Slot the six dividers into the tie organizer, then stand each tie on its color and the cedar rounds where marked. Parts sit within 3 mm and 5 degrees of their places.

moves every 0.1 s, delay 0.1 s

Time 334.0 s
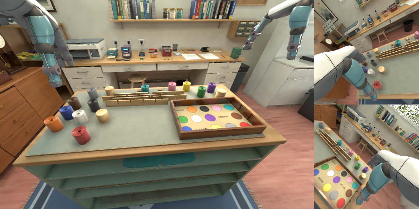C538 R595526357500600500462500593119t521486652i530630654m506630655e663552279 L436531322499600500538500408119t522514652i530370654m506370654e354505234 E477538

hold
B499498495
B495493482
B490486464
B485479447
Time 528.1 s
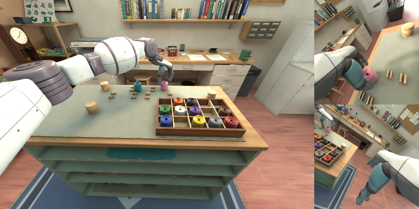C538 R644526299500600500508500600119t521486652i530630654m506630655e670553199 L513590425502600501427502432061t522483654i530402655m506402655e414543325 E504538

Lt500496500i500505500m500506500
L500499500501500500500t500496500i500505500m500506500
L500500500t500496500i500505500m500506500
Lt499500500i500505500m500506500
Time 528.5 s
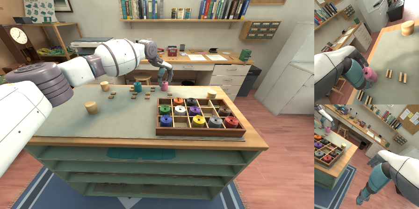C538 R644526299500600500508500600119t521486652i530630654m506630655e670553200 L513592425502600501427502432050t522479654i530408655m506409655e414544325 E504538

Li500506500m500500499
Lt500495499i500502499m500501499
Lt501490499i500502499m500502499
Lt501487498i500504499m500504499
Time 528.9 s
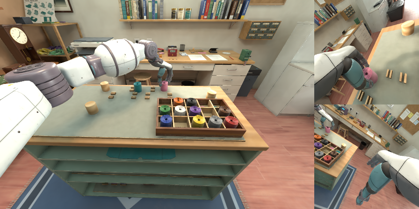C538 R644526299500600500508500600119t521486652i530630654m506630655e670553200 L513592425502600502427502432048t521480654i530412655m506411655e414544325 E504538

L500499500t501489499
L500492499i499506499m500505499
L502482498i499507499
L507469492e500482500
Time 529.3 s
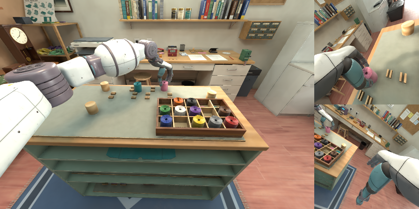C538 R644526299500600500508500600119t521486652i530630654m506630655e670553199 L513591424502600502427502432046t522478653i530411655m505411655e414544325 E504538

L515462485e501477500
L525464474e500478499
L533473465e502483500
L539484460e502486499
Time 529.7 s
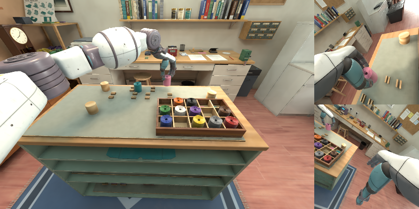C538 R644526300500600500508500600119t521486652i530630654m506630655e670553200 L518578419502600502427503432046t522478654i530411655m505412655e414536325 E504538

L540492458e506490501
L541497457e508492501
L541499457e511493502
L541500457e515493503
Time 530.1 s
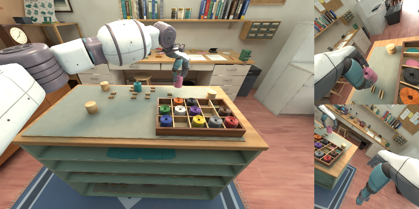C538 R644526299500600500508500600119t521486652i530630654m506630655e670553199 L534573402501600502427502432046t522478654i530412655m505412655e416531325 E504538

L541501456e516495503
L541500457499500499500e518493503
L540502458
L536504462
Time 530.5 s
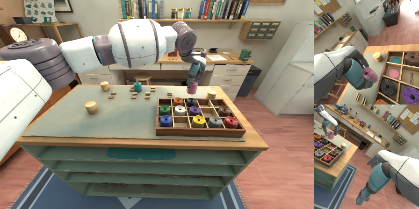C538 R644526300500600500508500600119t521486652i530630654m506630655e670553200 L551574384502600502427503432046t522478654i530412655m505412655e422529326 E504538

L530506468
L520509479
L512510488
L504507496
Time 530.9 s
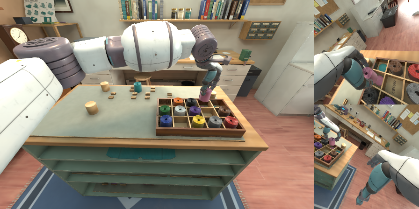C538 R644526300500600500508500600119t521486652i530630654m506630655e670553200 L563576371502600502427503432046t522478654i530412655m505412655e429529328 E504538

L501503499
hold
hold
hold
L499508500t499491498i500505499m501504499e499500500
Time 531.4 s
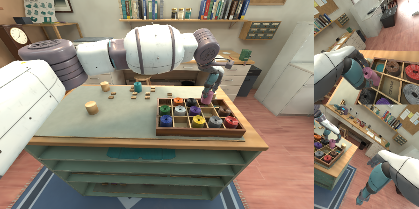C538 R644526300500600500508500600119t521486652i530630654m506630655e670553200 L564578370502600501427502432046t522478654i530412655m505412655e430530328 E504538

L499516500500500501500t499492499i500504499m501503499
L499525500
L500527500t500493499i500503499
L499524500
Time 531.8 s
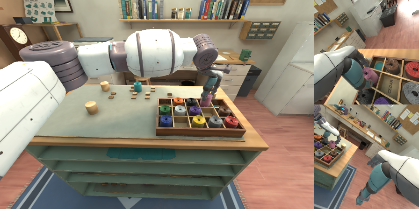C538 R644526299500600500508500600119t521486652i530630654m506630655e670553200 L564583370501600501427502432047t521478653i530412654m506411655e430531328 E504538

L500516500
L500507500i500503500
Lt501494500m500503500
hold
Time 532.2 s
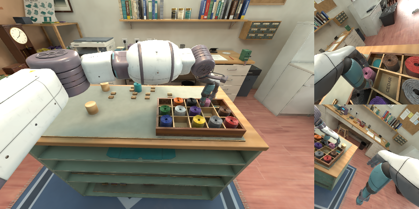C538 R644526299500600500508500600119t521486652i530630654m506630655e670553199 L564591370501600501427502432047t521479653i530411654m506411655e430536328 E504538

hold
hold
Lt500495499i500502499m500502499
L500500500500501500500t500498500i500501500m500501500
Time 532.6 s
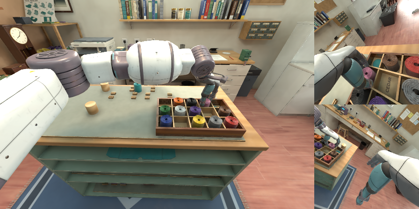C538 R644526299500600500508500600119t521486652i530630654m506630655e670553200 L564591370501600501427502432047t521479654i530411655m506411655e430536328 E504538

Lt500501500i500499500m500499500
hold
Lt500501500i500499500m500499500
Lt500501500i500499500m500499500
Lt500503500i500497500m500497500
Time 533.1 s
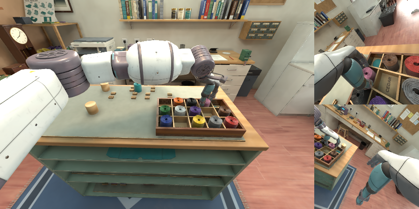C538 R644526299500600500508500600119t521486652i530630654m506630655e670553200 L564590370501600501426502432050t521480654i530410655m506410655e430536328 E504538

L500498500t500506500i500492500m500492500
L500491500t500508500i500489500m500489500e501493500
L497484501t500505500e498488499
L486479507t500501500m500495499e487486497
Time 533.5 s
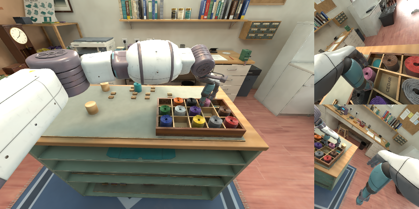C538 R644526299500600500508500600119t521486652i530630654m506630655e670553199 L564589370501600501426502432063t521486654i530402655m505402655e430535328 E504538

L472478515
L459484522
L452491525
L450496527e462501491
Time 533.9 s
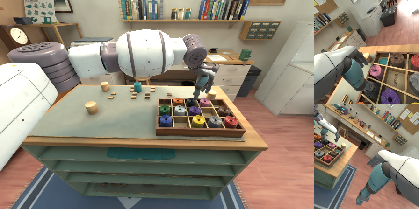C538 R644526300500600500508500600119t521486652i530630654m506630655e670553200 L554582375501600502426502432069t521487654i530398655m505398654e422532327 E504538

L450498527t500499500
L450499527
L450500526e469504490
L450500527500499500500e470502489
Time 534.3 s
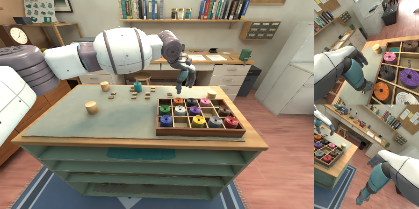C538 R644526300500600500508500600119t521486652i530630654m506630655e670553200 L534580386501600502426502433068t521486654i530398655m505397654e408533323 E504538

L450499527e472503489
L450500526e475506490
L450500527e477506490
L450500527e477505489
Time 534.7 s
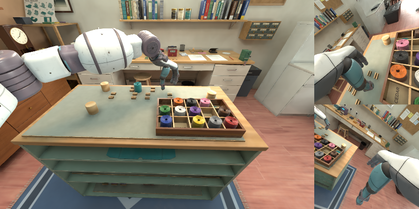C538 R644526300500600500508500600119t521486652i530630654m506630655e670553200 L514580397502600501427502432068t521486654i530398655m505397654e396535319 E504538

L450500527e480505490
L450501526e484505492
L450500527e485504492
L450502526e487505493
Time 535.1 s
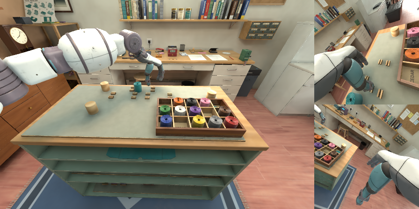C538 R644526299500600500508500600119t521486652i530630654m506630655e670553200 L493580408502600501427502432068t521486654i530398655m505397654e388537315 E504538

L451504526e490506495
L457505523e492505495
L465510518e494507496
L478512512
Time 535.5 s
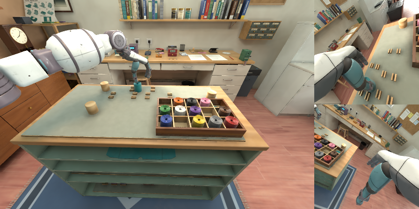C538 R644526299500600500508500600119t521486652i530630654m506630655e670553200 L474581418502600501426502432068t521486654i530398655m505397654e384539312 E504538

L489513506
L497508502
hold
L500500500501500500500
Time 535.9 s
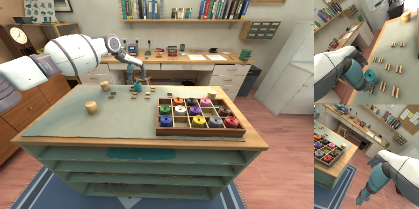C538 R644526299500600500508500600119t521486652i530630654m506630655e670553199 L468586421502600501427502432068t521486654i530398655m505397654e383542312 E504538

hold
hold
hold
L501508500t500499500i500502500m500502500
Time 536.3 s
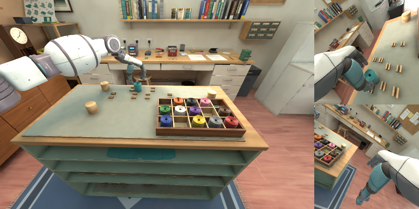C538 R644526299500600500508500600119t521486652i530630654m506630655e670553200 L468586421502600502427503432068t521486654i530398655m505397654e382542311 E504538

L501516500t500496500i500505500m500505500
L500518500
L500513500t500496500i500505500m500505500
Lt500496500i500505500m500505500
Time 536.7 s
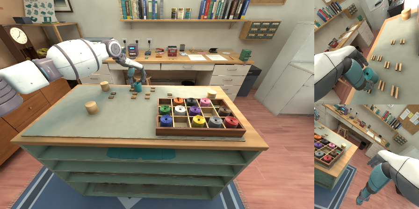C538 R644526299500600500508500600119t521486652i530630654m506630655e670553199 L468591421502600502427503432061t521483654i530403655m505402654e382544311 E504538

L500503499t500496500i500505500m500505500
Lt500496500i500505500m500505500
Lt500496500i500505500m500505500
Lt500495500i500505500m500505500
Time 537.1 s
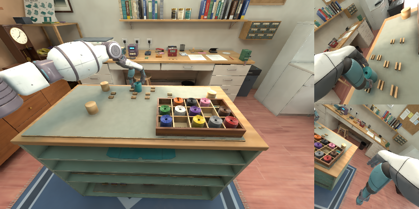C538 R644526299500600500508500600119t521486652i530630654m506630655e670553200 L468592421502600502427503432050t522479654i530409655m506408654e382545311 E504538

Lt500499500i500501500m501500500
Lt500495499i500502499m500500499
L500500500t500492498i500504499m500501499
Lt500490498i499506499m500503499
L500498500t501491499
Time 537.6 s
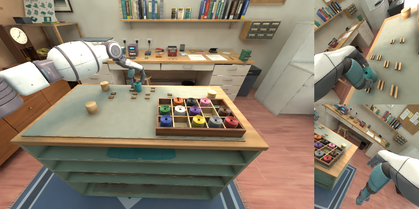C538 R644526299500600500508500600119t521486652i530630654m506630655e670553200 L468592421502600502427503432048t521477653i530410655m506409654e382545311 E504538

L501490500t501491499i500507499m500504499
L502480499i500507499e501487501
L510468496
L519460491
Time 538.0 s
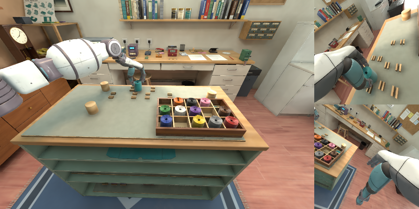C538 R644526299500600500508500600119t521486652i530630654m506630655e670553199 L468589421502600502427503432047t521477653i530410655m506409654e382543311 E504538

L534463485
L544471480e513482508
L552483477e515485508
L554491476e516488508
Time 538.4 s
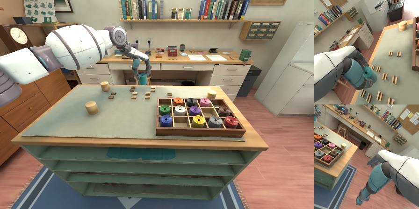C538 R644526300500600500508500600119t521486652i530630654m506630655e670553200 L480575416502600502427503432047t521477653i530410655m505410654e385536313 E504538

L556496475499500500500e519492509
L555499475e523494511
L555500475e523494510
L555500475e526494511
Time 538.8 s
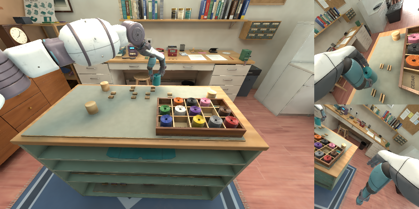C538 R644526299500600500508500600119t521486652i530630654m506630655e670553200 L502572406501600501427502432047t521477653i530410655m505410654e393532317 E504538

L555501475e526495510
L555499476e530494511
L555499475e533493511
L556500475e534494510
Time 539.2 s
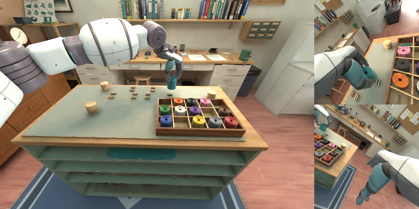C538 R644526300500600500508500600119t521486652i530630654m506630655e670553200 L524573396501600501427502432047t521477653i530410655m505410654e405530322 E504538

L556500475e535494509
L555501475e538495509
L555499475e538494507
L555500475e540495506
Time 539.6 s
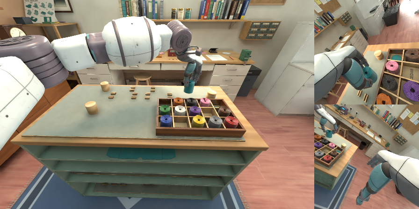C538 R644526300500600500508500600119t521486652i530630654m506630655e670553200 L547573385501600501427502432047t521477653i530410655m505410654e419527326 E504538

L555500475e543494505
L554503476e544498504
L549505478e539499502
L541508481e534500501
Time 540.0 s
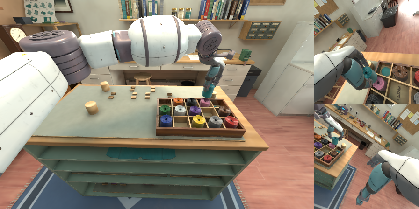C538 R644526300500600500508500600119t521486652i530630654m506630655e670553200 L569573375501600501427502432047t521477653i530410655m505410654e437525328 E504538

L527510487
L515512493
L505508498
hold
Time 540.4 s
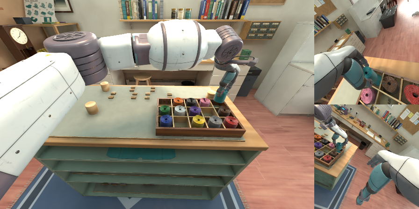C538 R644526300500600500508500600119t521486652i530630654m506630655e670553200 L581577369501600501427502432047t521477653i530410655m505410654e448526328 E504538

hold
L500500500
hold
hold
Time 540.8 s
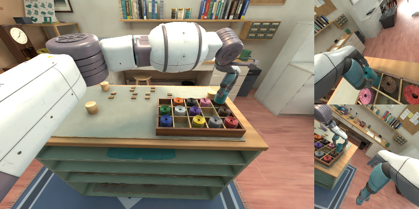C538 R644526300500600500508500600119t521486652i530630654m506630655e670553200 L582578369501600502427502432047t521477653i530410655m505410654e448526328 E504538

hold
L499508499501500499500
L499517499t501493499i500506499m500503500
L499527499i500505499m500502500
L500528500t501494499e498513501
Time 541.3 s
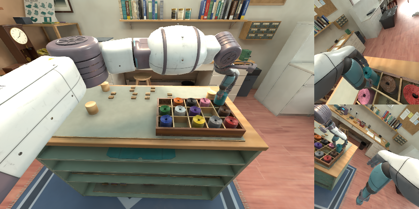C538 R644526300500600500508500600119t521486652i530630654m506630655e670553200 L582581369502600502427503432047t521477653i530410655m505410654e447529329 E504538

L500524499i499504499
L500516499t501494500
L500509499
hold
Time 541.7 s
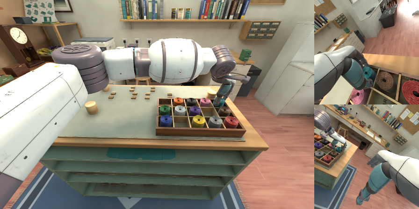C538 R644526299500600500508500600119t521486652i530630654m506630655e670553199 L581591369502600502427503432048t522478653i530410654m505410654e447533329 E504538

hold
hold
Lt500495500i500504500
hold
Lt500495499
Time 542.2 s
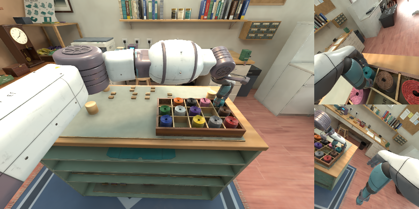C538 R644526300500600500508500600119t521486652i530630654m506630655e670553200 L582591369502600502427503432048t522478654i530410654m505410654e447534329 E504538

hold
Lt500496499i500503499m500501499
L500501500t500499500i500501500m500501500
Lt500500501i500499500m500499500
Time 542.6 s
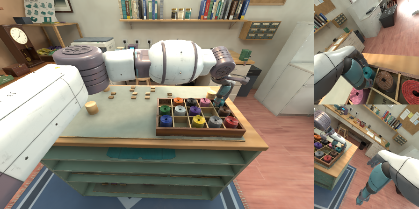C538 R644526300500600500508500600119t521486652i530630654m506630655e670553200 L582591369502600502427503432048t522478653i530410655m505410654e447534329 E504538

Lt500501500
Lt500501500i500499500m500499500
Lt500502500i500499500m500499500
Lt500504500i500497500m500497500
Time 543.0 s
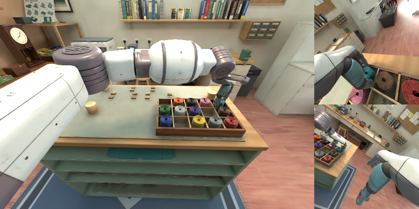C538 R644526300500600500508500600119t521486652i530630654m506630655e670553200 L582591369502600502427503432050t522478653i530408655m505408654e447534329 E504538

L500500500t500508500i500492500m500493500
L500498500t499511500i500491500m500492500
L500493500t499510500
L500487503t500503500i500498500
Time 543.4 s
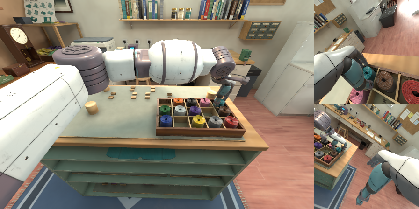C538 R644526300500600500508500600119t521486652i530630654m506630655e670553200 L582591369502600502427503432064t522485653i530401655m505402655e447533329 E504538

L501482514500501500500t500498500m501499500
L501482527t500496500e507494499
L502487541e513498499
L502495548e518501499
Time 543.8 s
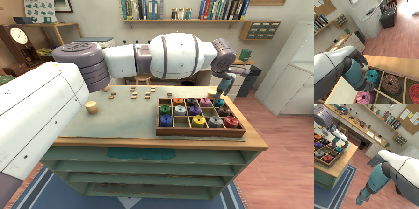C538 R644526300500600500508500600119t521486652i530630654m506630655e670553200 L582584374502600502426503433068t521487653i530399655m506399655e449531329 E504538

L502502546500500500500
L502505537500501500500
L501508523
L500509512
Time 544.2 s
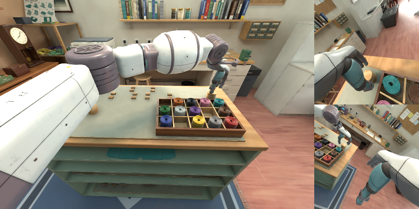C538 R644526300500600500508500600119t521486652i530630654m506630655e670553199 L583584392502600501426502433067t521486653i530399655m506399655e456534328 E504538

hold
L500503500
hold
hold
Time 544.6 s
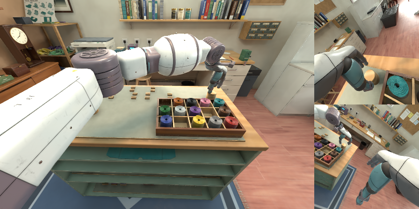C538 R644526300500600500508500600119t521486652i530630654m506630655e670553200 L583586395502600501425502433067t521486653i530399655m506399655e458536328 E504538

hold
L500508500t500497500i500503500m500504500
L501515500t500496500i500505500m500505500
L501518500t500495500m500505500
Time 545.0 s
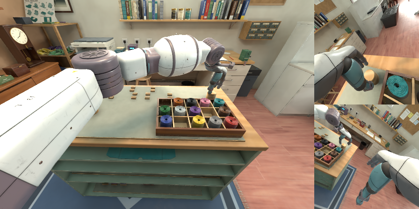C538 R644526300500600500508500600119t521486652i530630654m506630655e670553200 L583588395502600502426503433063t521484653i530401655m506401655e458536328 E504538

L501512500t500496500i500506500m500505500e500502500
L500506500t500496500i500506500m500505500
Lt500496500i500506500m500505500
Lt500496500i500506500m500505500
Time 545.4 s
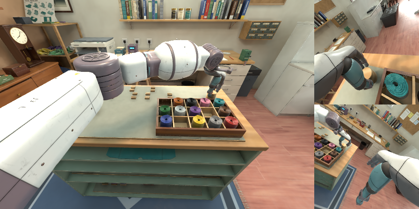C538 R644526300500600500508500600119t521486652i530630654m506630655e670553200 L583593395502600502425502433052t522480654i530408655m506408655e458538328 E504538

L500500500t500495500i500507500m500505500
Lt500500499i500502500m500505500
Lt500496499i500502499m500500499
Lt500492499i500504499m500500499
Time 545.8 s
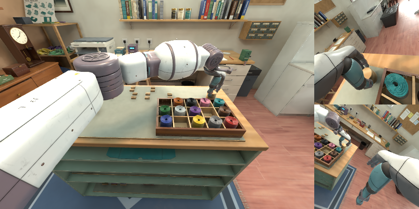C538 R644526300500600500508500600119t521486652i530630654m506630655e670553200 L583593395502600502425503433047t521479653i530412655m506412655e458538328 E504538

Lt501488498i500506498m500501499
Lt501489499
L500499500i500507499m500504500
L500492500m500504499
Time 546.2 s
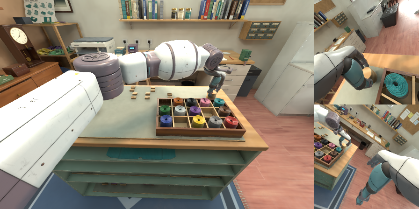C538 R644526300500600500508500600119t521486652i530630654m506630655e670553200 L583593395502600502425503433045t521477653i530412654m506411654e458538328 E504538

L499483499
L494471494
L488464487
L478464477e470477501
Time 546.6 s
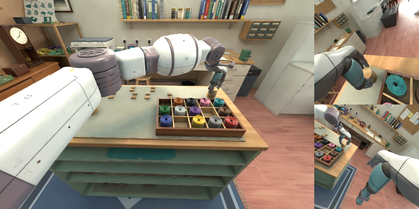C538 R644526300500600500508500600119t521486652i530630654m506630655e670553199 L582585393502600502425503433045t522477653i530412655m506411654e456535328 E504538

L470471468e459478500
L464482462e450484498
L462489460e451491497
L461496459e451494495
